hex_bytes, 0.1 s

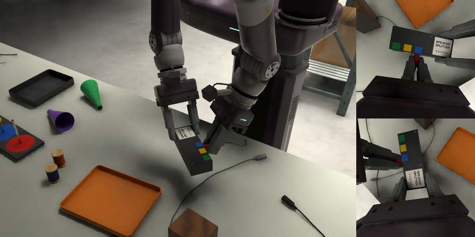R 10 532 665, 19 85 -49, -95 4 -30, 49. L 73 538 622, -42 89 -16, -31 2 95, 12. Camera 644, 0 59 80, 100 1 0

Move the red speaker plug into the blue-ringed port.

80080080080080080094F7F27FC7FA81E8237EEFFF
